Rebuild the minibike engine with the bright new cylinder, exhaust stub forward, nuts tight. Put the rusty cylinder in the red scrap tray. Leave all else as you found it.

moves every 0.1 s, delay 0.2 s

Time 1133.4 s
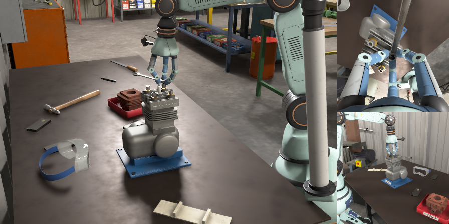C525 R494611560493600499591507540015t500483647i514507646m488506646e583539548

hold
hold
R501501500498500499500
R501502499497500498500t501516491i485486489m509492495
R501502499498500499500
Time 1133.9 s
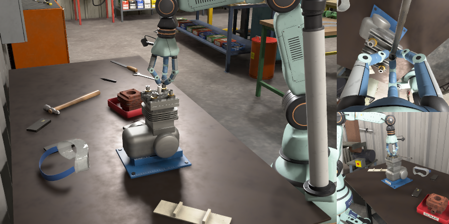C525 R494611560493600499591507540015t500483647i514507646m488506646e583539548

R501501499
R501500499
R501501499500500500500
R501501499
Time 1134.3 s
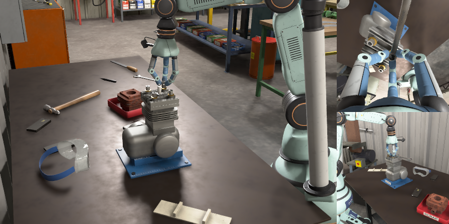C525 R494611560495600496592506540015t500483646i514507646m488506646e583539549

hold
R501501499
hold
R501500499501500501500
